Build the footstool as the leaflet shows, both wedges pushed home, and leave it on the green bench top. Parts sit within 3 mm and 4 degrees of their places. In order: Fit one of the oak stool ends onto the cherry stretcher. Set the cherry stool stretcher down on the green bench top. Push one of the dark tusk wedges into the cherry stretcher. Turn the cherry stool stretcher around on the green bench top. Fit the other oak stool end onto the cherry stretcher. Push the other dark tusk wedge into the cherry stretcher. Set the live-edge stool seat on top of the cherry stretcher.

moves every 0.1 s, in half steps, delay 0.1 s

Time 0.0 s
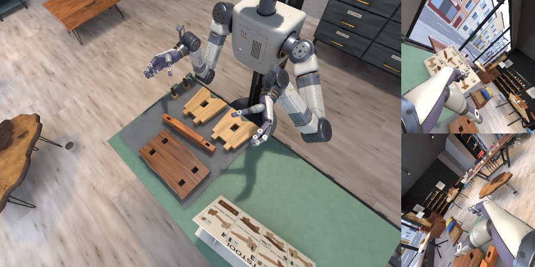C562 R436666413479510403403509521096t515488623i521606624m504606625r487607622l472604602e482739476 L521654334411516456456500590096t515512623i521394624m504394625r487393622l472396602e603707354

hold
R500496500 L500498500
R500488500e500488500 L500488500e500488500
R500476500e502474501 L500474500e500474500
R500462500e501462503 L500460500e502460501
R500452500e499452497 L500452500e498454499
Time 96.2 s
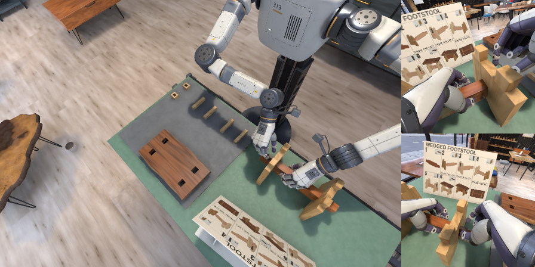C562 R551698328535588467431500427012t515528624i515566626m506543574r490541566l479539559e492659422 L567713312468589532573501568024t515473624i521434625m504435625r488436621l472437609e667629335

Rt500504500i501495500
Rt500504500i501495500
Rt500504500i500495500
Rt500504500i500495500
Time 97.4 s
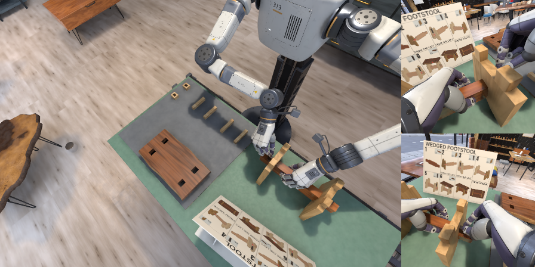C562 R550699328535588467431500427000t515541624i517551625m506543573r490541565l479539559e492659422 L567713312468589532573501568024t515473624i521434625m504435625r488436621l472437609e667629335

R502516501t501504499i501496499m500500497r500500497
R502514501t501503499i501496499m500500497r500500497l500500498
R500512500m500500497
Rt500507497i501492497r500501498l500501499
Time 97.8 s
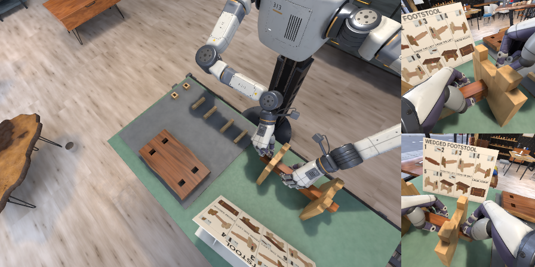C562 R551702328535588467431500427000t515540624i517551626m506543570r490540562l479539556e493661422 L567713312468589532573501568024t515473624i521434625m504435625r488436621l472437609e667629335

Rm500500501r500501500 L500496500
Rt500508498i501491497r500500501l500500501
Rt501510497i502490496
Rt501511497i502489496 Ll502502499
R502508501t501512496i502488495
R502512501t501513496i502487495
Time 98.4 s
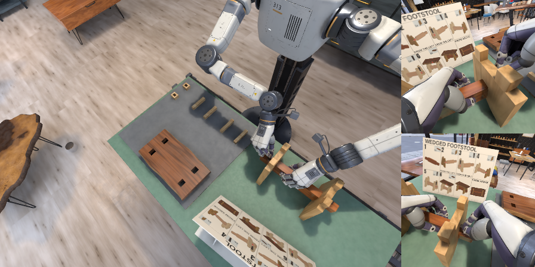C562 R551702328535587467431500427000t515540624i517550625m506543569r490541562l479540556e493661422 L567713313468589532573501568024t515473624i521434625m504435625r488436621l472437609e667629335

R503516499t501514495i502485494 Lr500504499l500501500
R503520499t501515494i502484493m500500499
Rt501516494i500484493r499501499
Rt500510497i497490496
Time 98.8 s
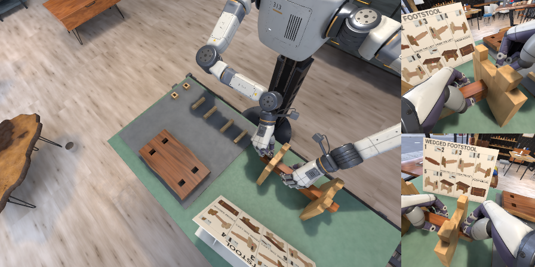C562 R551703327535587466431500427000t516541624i520550625m506543569r490541562l479540556e493662422 L567713312468589532573501568024t515473624i521434625m504435625r487435621l473437609e667629335

Rt501508497i500491496
R499516502t502510497i502490496m500500501r500500501
Rt502511496i502488495
Rt501512496i502487495
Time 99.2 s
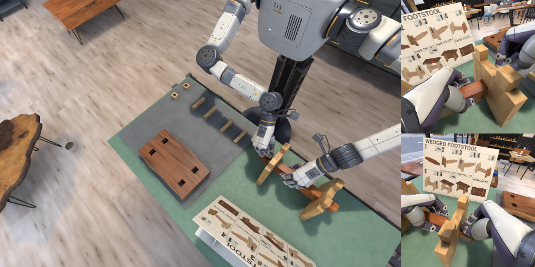C562 R551703327535587466431499427000t515540624i517550625m506543569r490541562l478540556e493662422 L567713312468589532573501568024t515473624i521434625m504435625r487435621l473437609e667629335

R500516500t501513495i502486494
R500518500t502514495i503485494m500500499r500500499
Rt502516494i503484493
Rt502517494i503483493l500500499
Rt502518493i503482492
